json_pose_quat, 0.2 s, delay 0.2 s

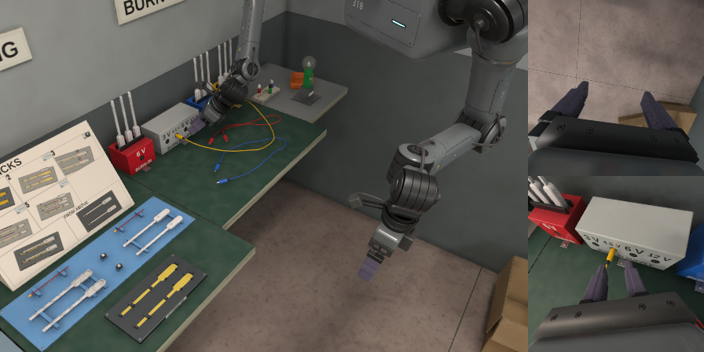R 355 -514 879, 57 -40 -71, -58 -82 0, 32. L 261 299 987, 9 -13 -99, -89 -46 -2, 94. Base. Camera 778 721 1719, -38 -67 -63, -88 48 2
{"right": {"position": [0.355, -0.514, 0.879], "rotation": [0.115, 0.883, -0.279, 0.360], "gripper": 0.032}, "left": {"position": [0.261, 0.299, 0.987], "rotation": [0.032, 0.850, -0.520, 0.074], "gripper": 0.094}, "base": [0.000, 0.000, 0.000]}

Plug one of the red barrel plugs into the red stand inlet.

{"right": {"position": [0.332, -0.513, 0.878], "rotation": [0.057, 0.917, -0.143, 0.368]}}
